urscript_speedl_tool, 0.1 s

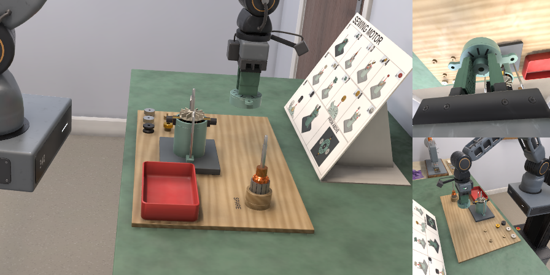R 123 447 1348, -1 100 0, 8 0 -100, 23. Base. Camera 1409, 3 39 92, 100 -8 0

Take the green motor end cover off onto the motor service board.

speedl(in_tool([0.102, -0.039, 0.201, 0.00, 0.00, 0.00]), a=5)
rq_move(214)
set_base([0.000, 0.000, 0.00])
